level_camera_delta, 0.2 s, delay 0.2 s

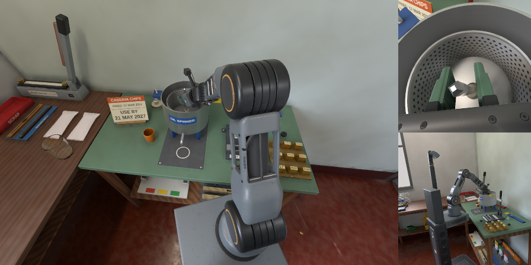R -72 516 608, -57 61 54, 70 1 72, 29. Base. Head -14 52. Camera 732, 0 79 62, 100 0 0

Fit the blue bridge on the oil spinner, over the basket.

R502494499500500500500 B500500500
